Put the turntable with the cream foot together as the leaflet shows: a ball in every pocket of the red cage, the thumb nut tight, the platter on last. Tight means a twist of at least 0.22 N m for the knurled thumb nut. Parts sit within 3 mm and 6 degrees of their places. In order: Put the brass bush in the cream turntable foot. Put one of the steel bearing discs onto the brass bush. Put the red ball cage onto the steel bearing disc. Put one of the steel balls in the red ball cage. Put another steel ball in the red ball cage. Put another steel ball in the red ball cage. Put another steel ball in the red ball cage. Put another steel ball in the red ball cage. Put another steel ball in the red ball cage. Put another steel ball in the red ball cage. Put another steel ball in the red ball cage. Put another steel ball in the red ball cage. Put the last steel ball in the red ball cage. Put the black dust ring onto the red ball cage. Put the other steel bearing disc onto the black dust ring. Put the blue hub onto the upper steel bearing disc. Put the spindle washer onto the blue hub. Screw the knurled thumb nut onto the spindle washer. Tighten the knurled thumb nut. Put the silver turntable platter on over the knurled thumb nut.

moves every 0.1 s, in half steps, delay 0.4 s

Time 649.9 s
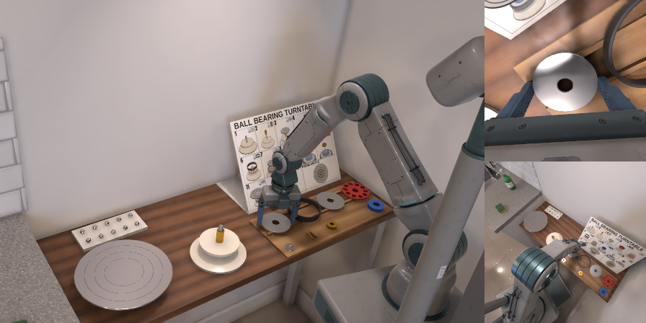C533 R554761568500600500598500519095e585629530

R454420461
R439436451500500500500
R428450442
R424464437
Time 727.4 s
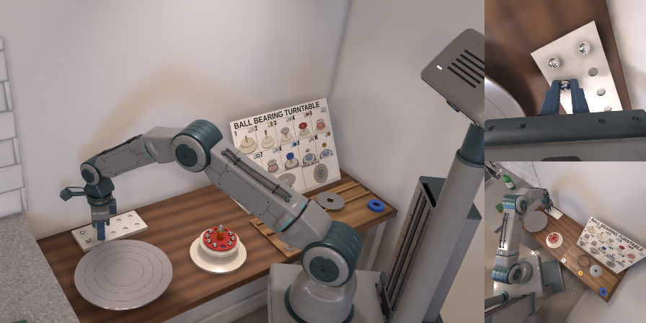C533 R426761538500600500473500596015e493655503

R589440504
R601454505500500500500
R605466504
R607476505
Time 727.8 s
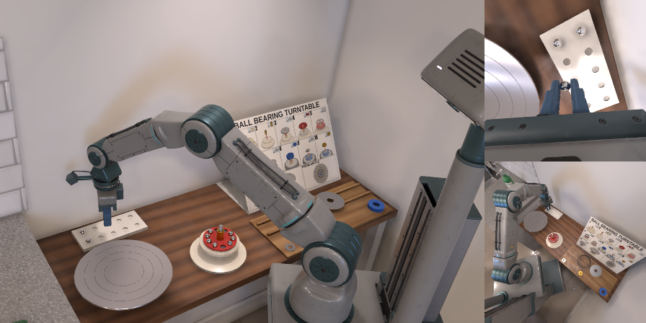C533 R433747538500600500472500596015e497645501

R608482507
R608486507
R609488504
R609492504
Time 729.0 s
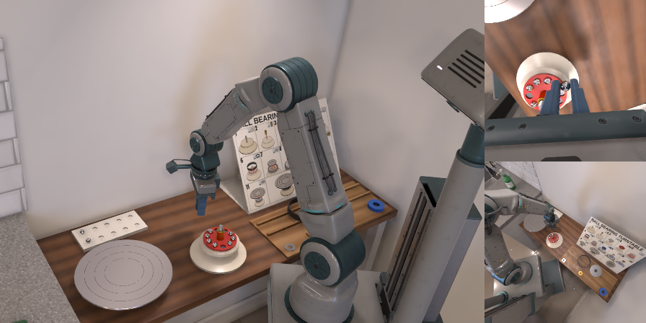C533 R498735542499600500472500596015e536611498

hold
hold
hold
R496518500
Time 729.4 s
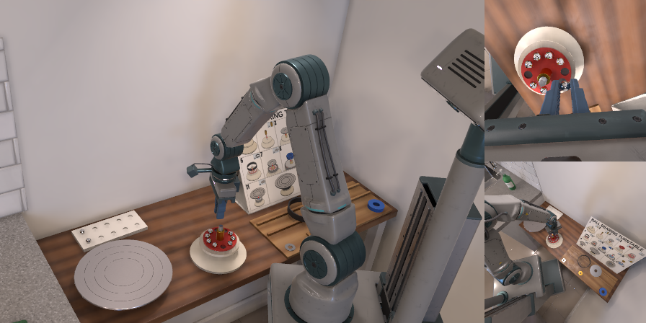C533 R509738542499600500472500596015e542609498

R493538499
R493554499
R497554499
R500542500
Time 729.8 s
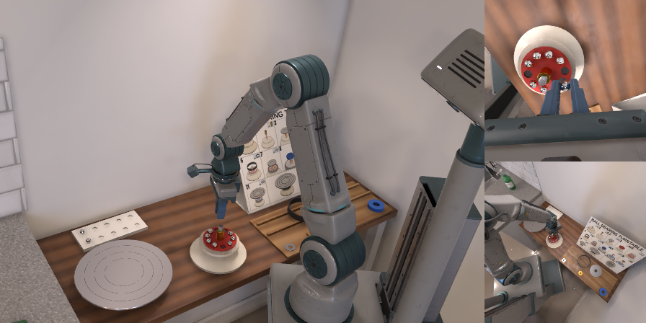C533 R509739542499600500472500596015e541610499

R500526500
R500512500
hold
hold
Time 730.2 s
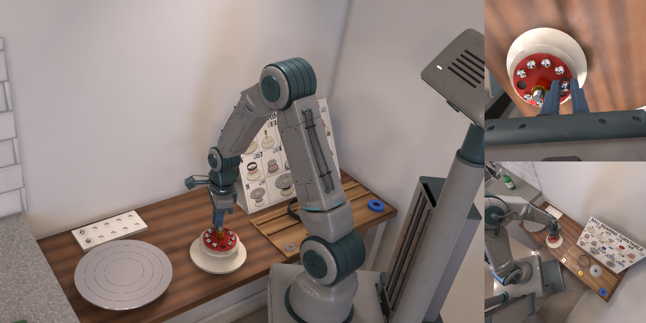C533 R508748542500600500472500596015e537614504

hold
R500500500500500500506
hold
hold
hold
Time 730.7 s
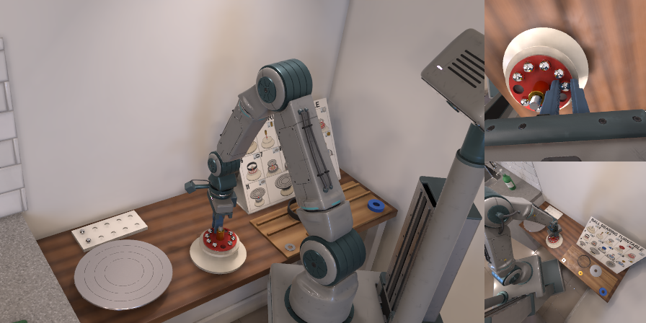C533 R508751542500600500472500596015e535616506

R500486500
R500464500
R496444500
R490434498
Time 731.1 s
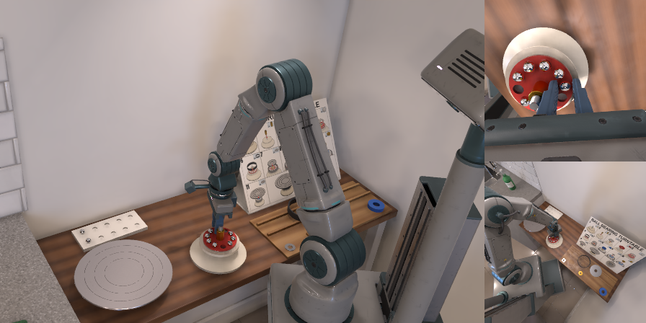C533 R508751542500600500472500596021e535616506

R465442496
R429460492
R399480490
R388494489
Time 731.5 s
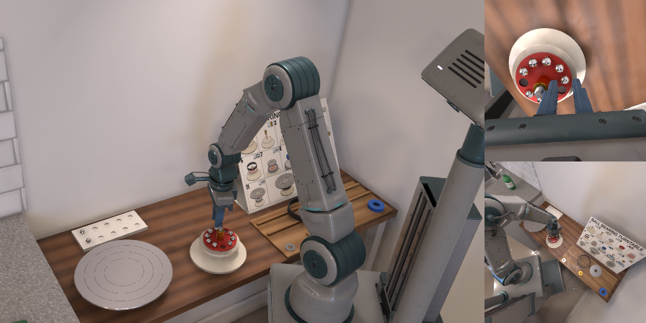C533 R508743542499600500472500596021e538613502

R386498489
R385500488
R385500488
R385502488
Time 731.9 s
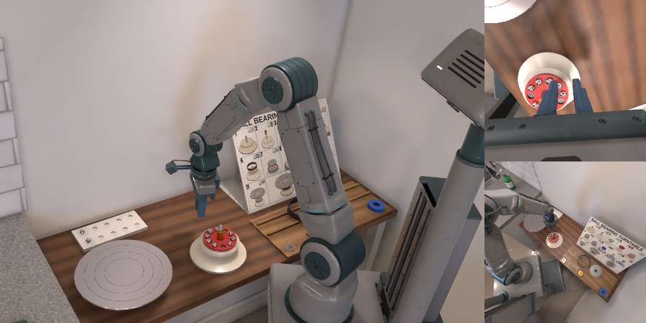C533 R490735540500600500472500596021e533613497

R385502488
R385506488
R387510487
R387516487
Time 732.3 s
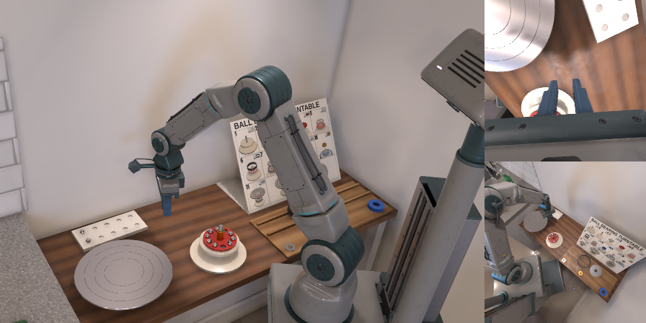C533 R469735538500600500472500596021e524618498

R388522489
R390532490
R401546489
R415566492
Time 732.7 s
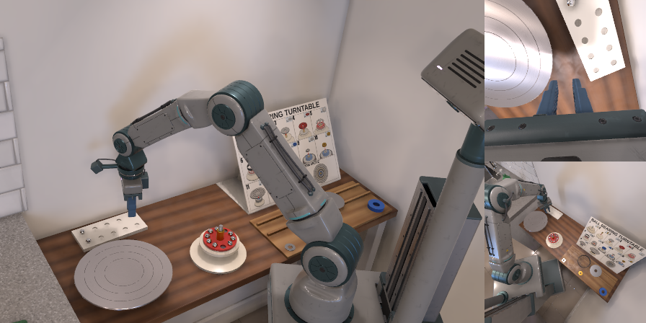C533 R446737536500600500473500596021e511628498

R440572494
R469566499
R491542500
R500520500
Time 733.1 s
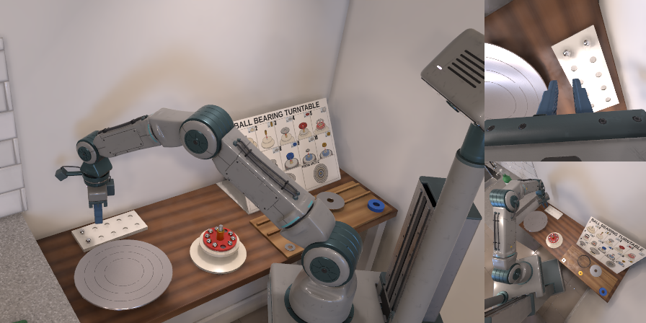C533 R424745533500600500473500596021e497644499

hold
hold
hold
hold
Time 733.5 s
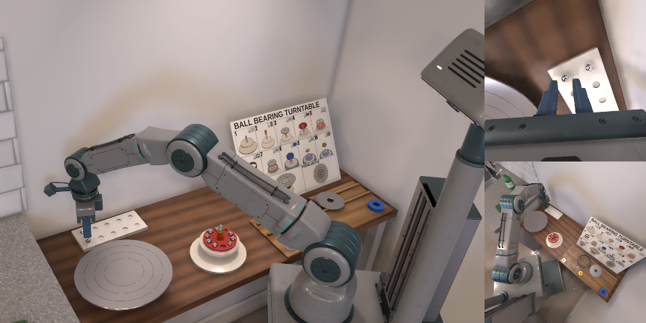C533 R418756533500600500473500596021e490657500

R501516502500500500507
R501534502
R501538502
R500528500
hold
R500506500
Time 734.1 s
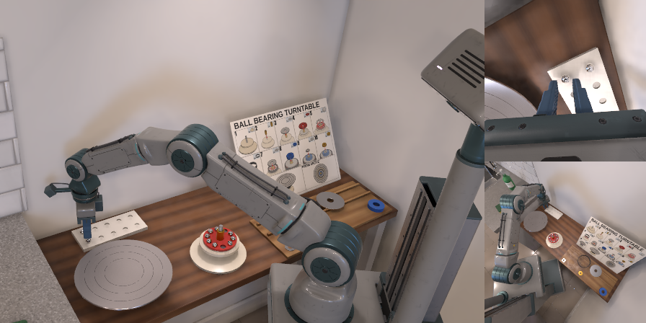C533 R419758533500600500473500596028e489659500

R500500500
hold
R500498500500500500485
R500500500
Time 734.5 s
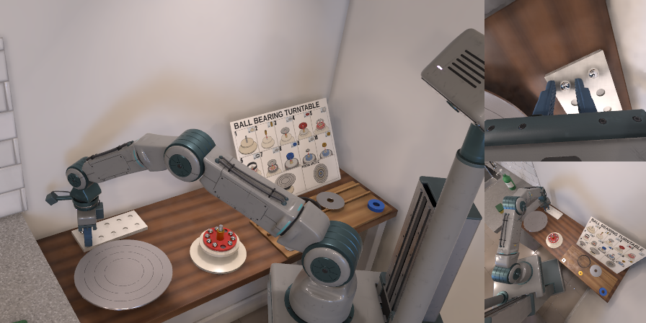C533 R419763533500600500473500596028e489661500

hold
hold
R500496500
R500482500
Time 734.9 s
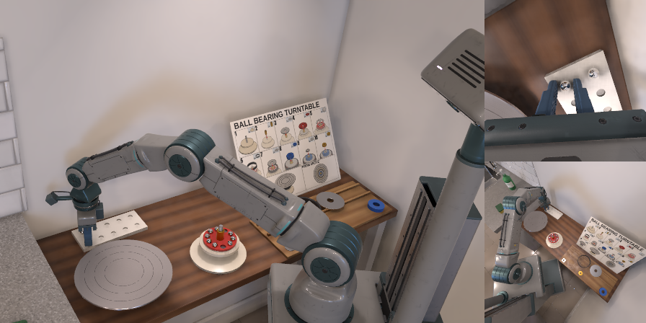C533 R419763533500600500473500596015e489661500

R504460498
R517434499
R536418497e532424484
R562420497
R582432492
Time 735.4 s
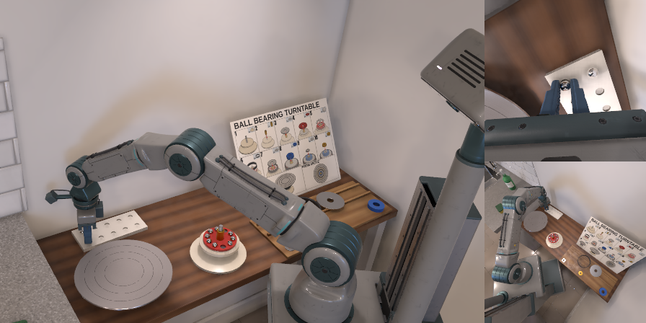C533 R419761533500600500473500596015e489661500

R595448493
R603460491
R608472491
R608478491
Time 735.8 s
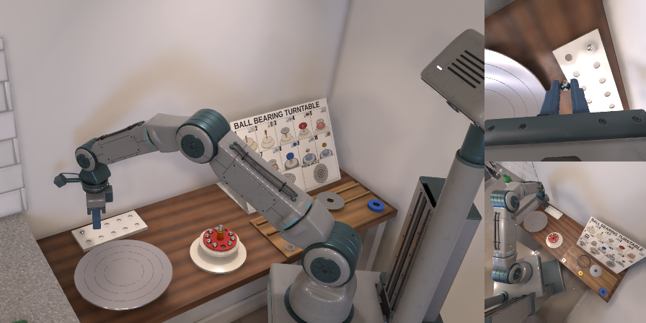C533 R428746532500600500473500596015e495646498

R610484491
R610488491
R610492491
R610494491
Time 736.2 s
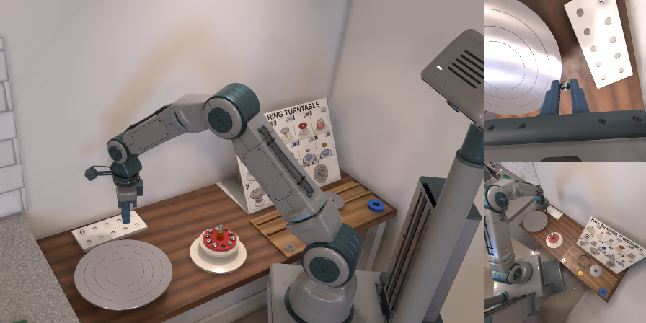C533 R449738530499600500472500596015e509628495

R610496491
R610498491
R612500492
R610500492
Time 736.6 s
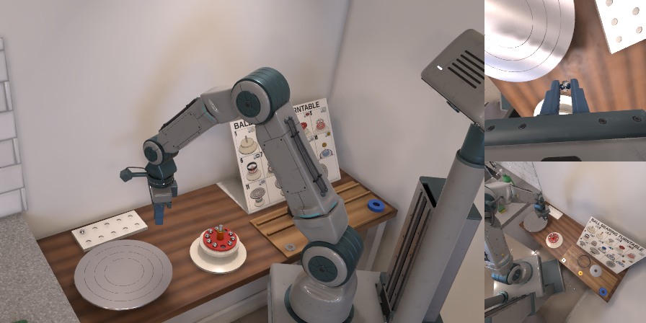C533 R471736528499600500472500596015e523617493

R608500491
R601504490
R576510493
R544516496
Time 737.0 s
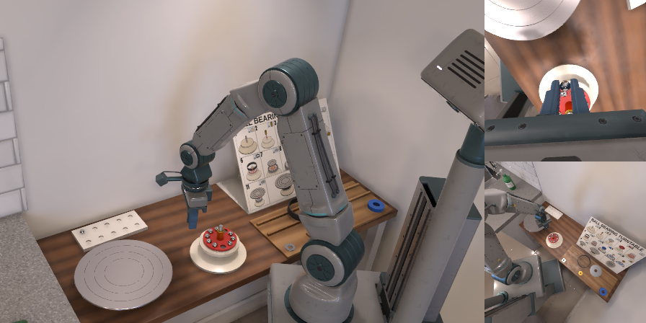C533 R497735526499600500472500596015e539608489

R519514498
hold
hold
hold
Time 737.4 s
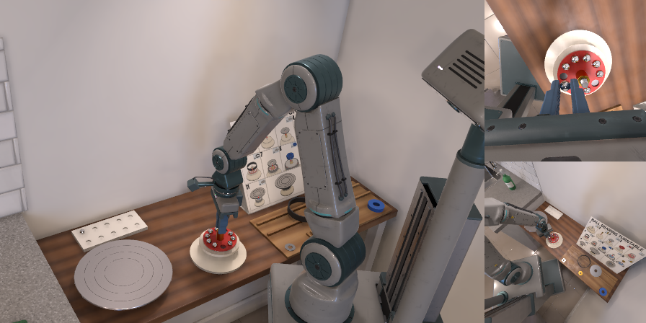C533 R513737525499600500472500596015e546605488

R500518500
R500538500
R500552500
R498552501
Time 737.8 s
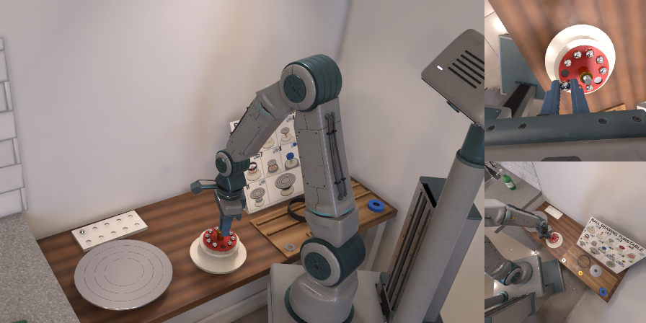C533 R513738525500600500472500596015e546605489

R500542500
R500526500
R500512500
hold
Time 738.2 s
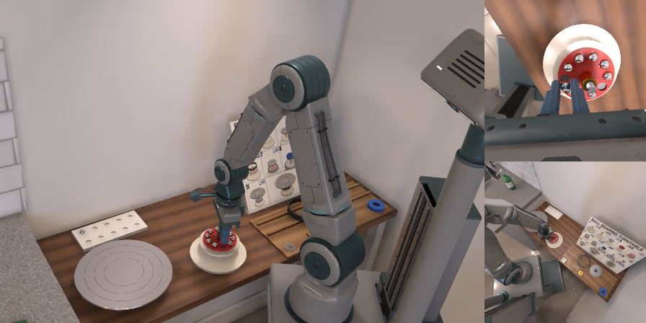C533 R513746525500600500472500596015e541608493

hold
hold
hold
R500500500500500500506
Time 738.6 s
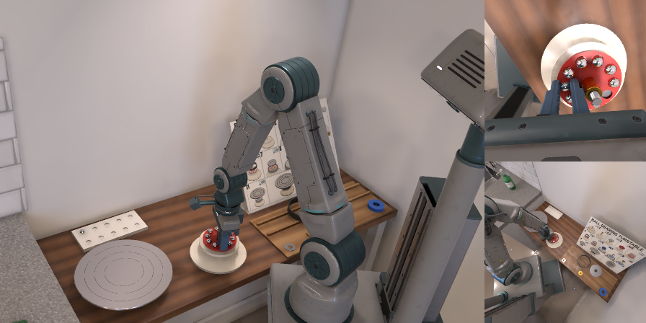C533 R513751525500600500472500596015e537611497

hold
hold
hold
R500486500
R500464500
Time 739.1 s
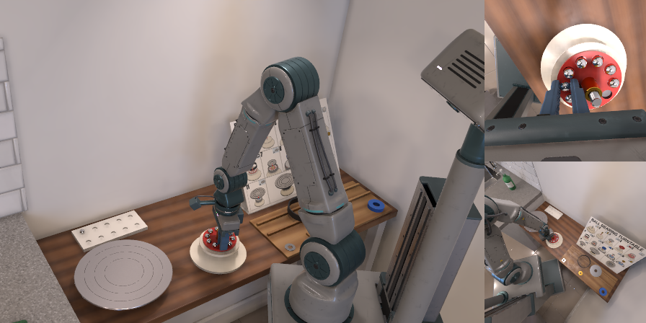C533 R513751525500600500472500596021e537611497

R497444499
R491434500
R465442505500504500500
R431460511501508502500
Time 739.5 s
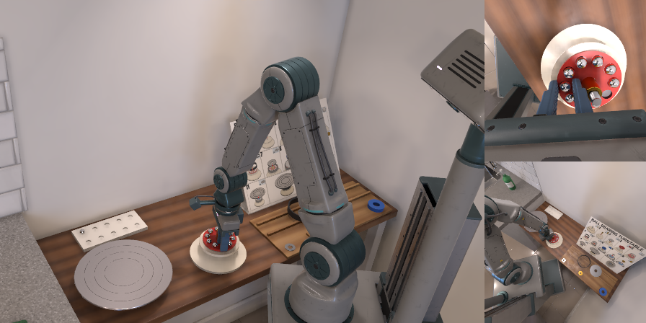C533 R513750525500600500472500596021e538611497

R402480515499514503500
R389494516500522504500
R387498517501530506500
R387500517501536508500
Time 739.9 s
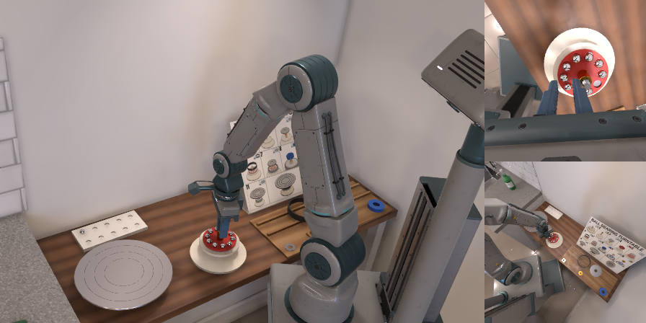C533 R509737525499600500474499597021e543606488

R385500518502540510500
R385500518502542510500
R385498518502542510500
R385500518502542510500
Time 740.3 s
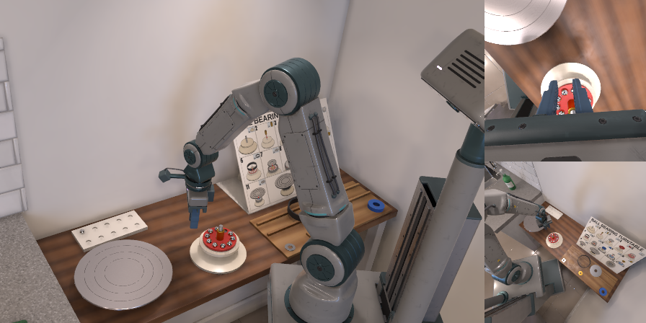C533 R486735529497600501491499600021e532611491

R387504517504540509500
R387506517504540509500
R387510517502540510500
R388514519502540510500
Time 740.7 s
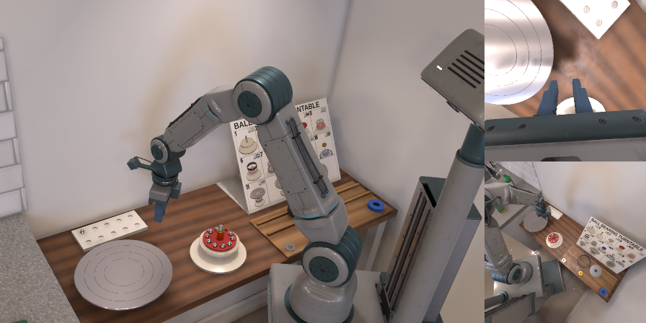C533 R466735532492600504517498598021e522617491

R391524520502538510500
R392532517502534510500
R402548515501528508500
R417566515502520505500
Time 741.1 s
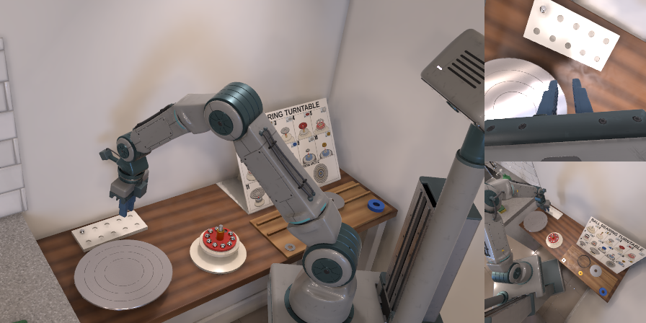C533 R442736536488599509545497589021e508627489

R443572510502512504500
R472564506
R493542503
R499520503
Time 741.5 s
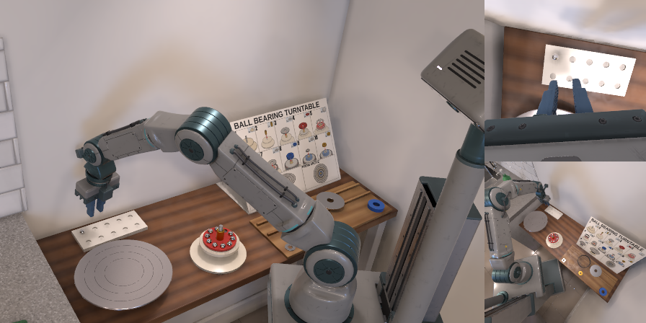C533 R420743539486598513566499575021e494643489

hold
hold
hold
R499518503500500500507
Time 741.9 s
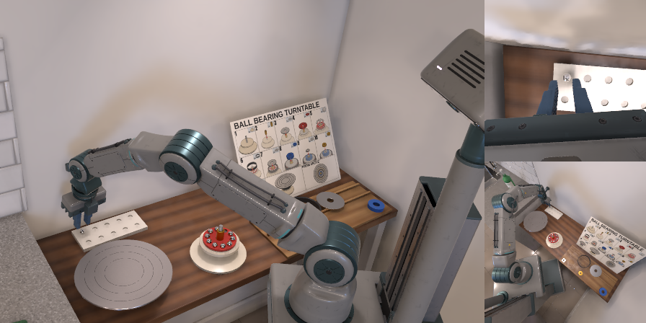C533 R413756540485598515570500572021e487657490

R498534505
R497538508
R495526504
R498514501
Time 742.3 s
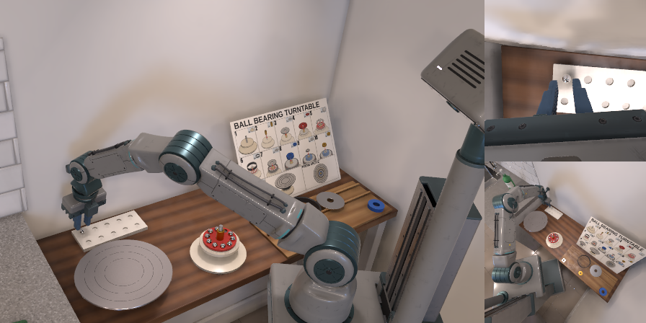C533 R412757541485598515570500572028e487657491

R500506500
hold
hold
R500500500500500500485
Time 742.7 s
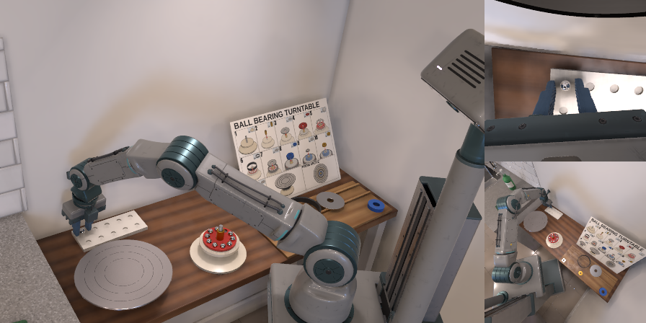C533 R412763542485598515570500572028e486661492

hold
hold
hold
R500496500
R500478500
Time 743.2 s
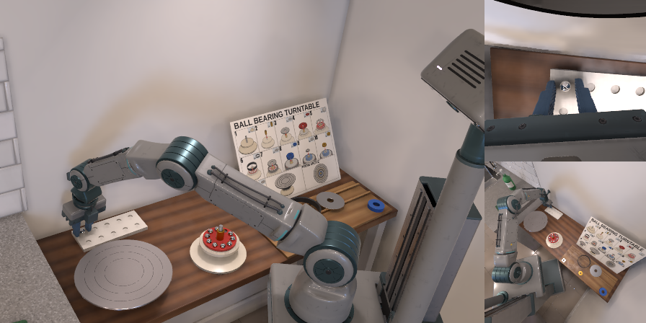C533 R412763542485598515570500572017e485662492

R504456500
R520430500499498498500e519448485
R541416499499496498500
R568418500498494496500
R590432501498490495500
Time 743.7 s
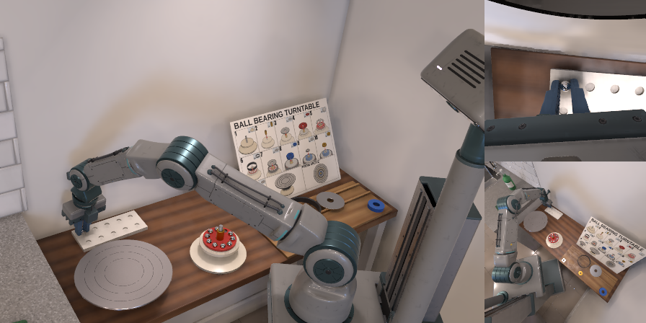C533 R412762542485598515570500572015e486661492

R606450501497488493500
R611462499495486494500
R616472499494484492500
R617480503494482492500
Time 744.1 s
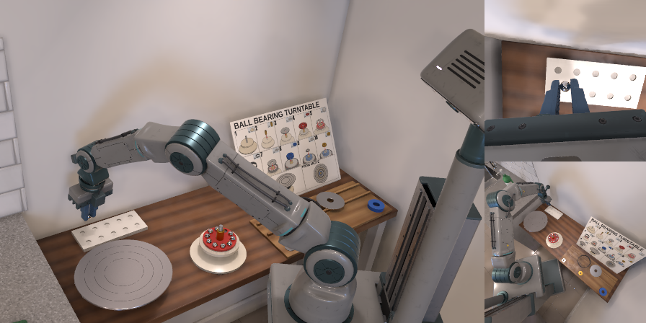C533 R420747542486598514568500574015e492647489

R618486500496482491500
R618490500496484491500
R618494500496484491500
R619498502494484492500
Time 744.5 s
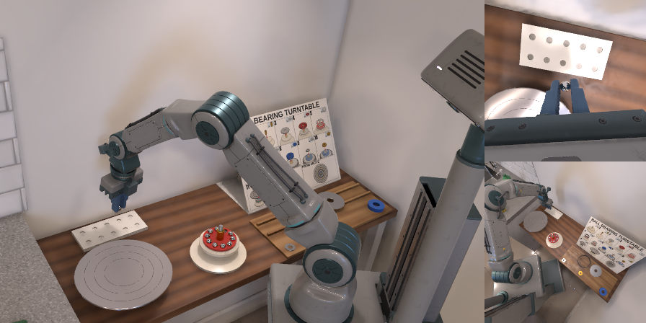C533 R442738542488599510560499580015e505630490

R619498502494484492500
R618498500496484491500
R618500500497484493500
R618502500497488493500
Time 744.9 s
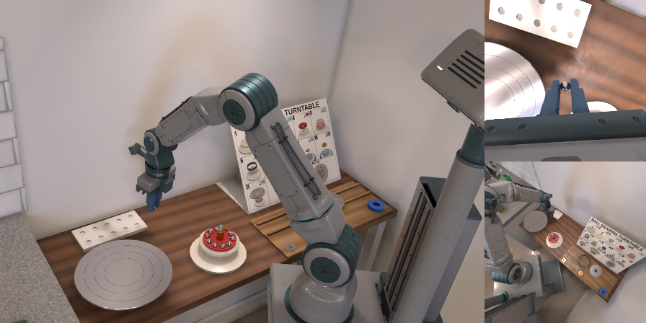C533 R466735542493600506550499587015e518619492

R616502501498492495500
R607504500498494495500
R581510501498496496500
R551516501
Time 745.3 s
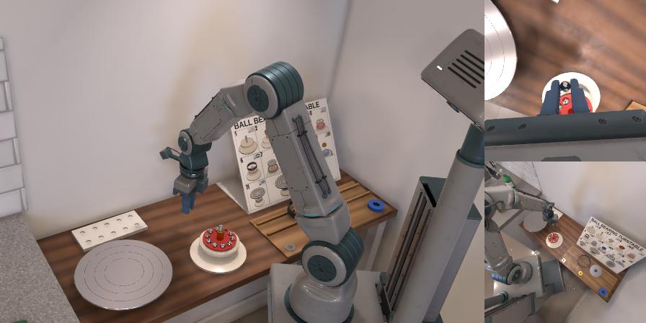C533 R490735542497600502539499592015e531613493

R522512501
R508504499
R502500499
hold
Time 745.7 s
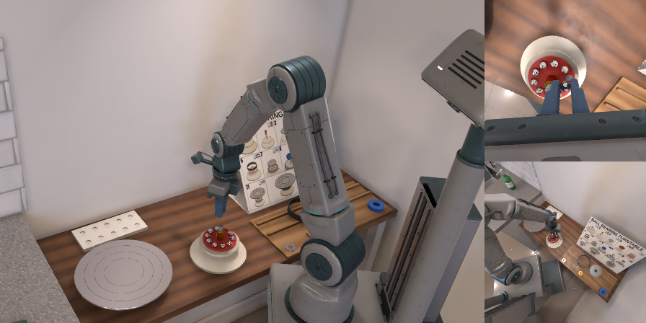C533 R512736542500600500535500594015e540609494

R498504501
R498520501
R496538500
R497550499
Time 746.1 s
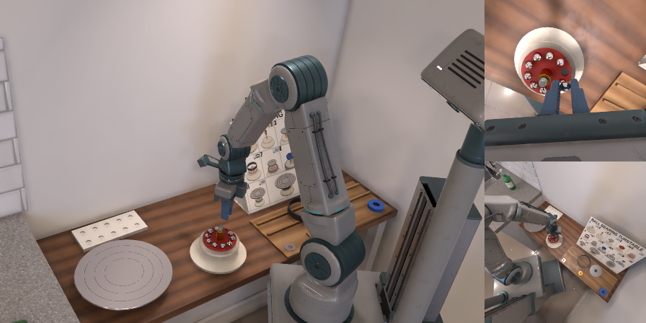C533 R514738542500600500535500594015e541609495

R498552501
R500542500
R500528500
hold
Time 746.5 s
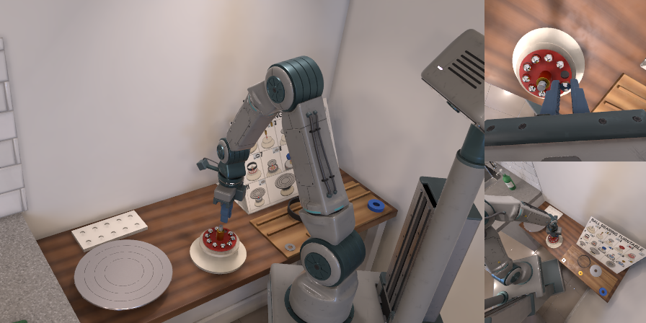C533 R514741542500600500535500594015e538611497

hold
hold
R500500500
R500500500500500500506
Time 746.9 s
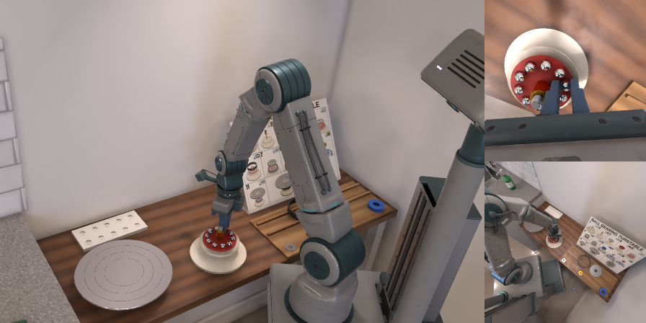C533 R514750542500600500535500594015e534615503

hold
hold
hold
R500488500
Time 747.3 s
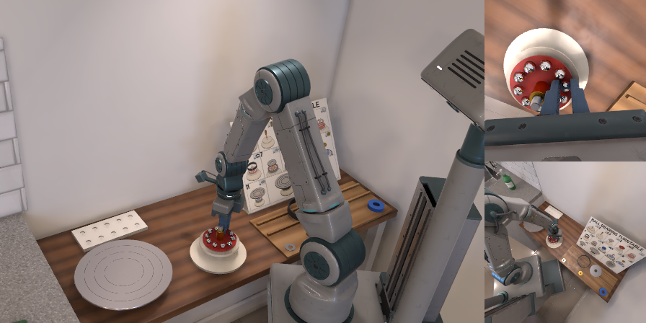C533 R514751542500600500535500594017e534615503

R500466500
R503446501
R508434503
R529440516500502500500
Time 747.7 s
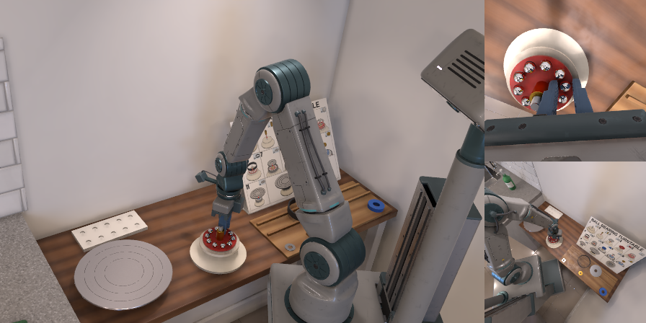C533 R514750542500600500535500594021e534615503

R558460533500506500500
R585480548500514500500
R594492554498520501500
R596496554500526500500
